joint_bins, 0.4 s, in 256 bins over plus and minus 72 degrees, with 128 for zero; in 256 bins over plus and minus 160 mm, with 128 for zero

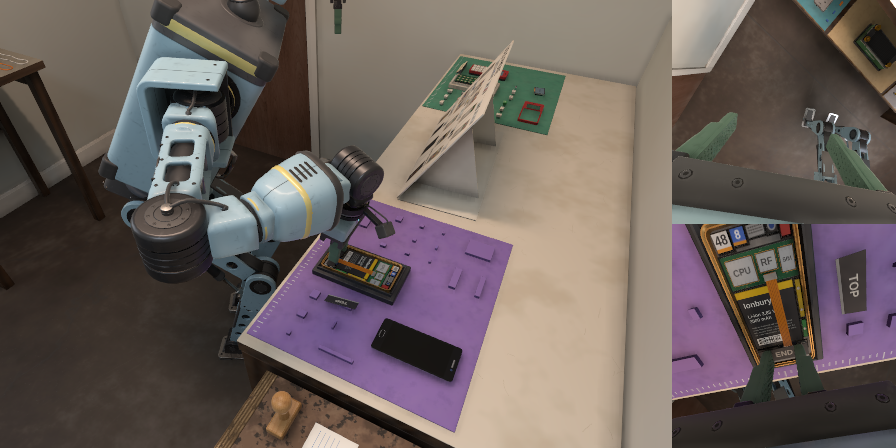R joints 118 89 -89 128 -83 91 -114, 341 -397 40, -14 8 -99, -46 -89 -1, 26. L joints 48 103 6 123 113 -102 35, 345 429 208, 0 0 -100, 0 -100 0, 110. Torso joints 333. Base. Camera 332 -1022 689, 0 74 -68, 100 0 0

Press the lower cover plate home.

128 129 128 132 124 127 131 46 128 128 128 128 128 128 128 255 128 128 128 128
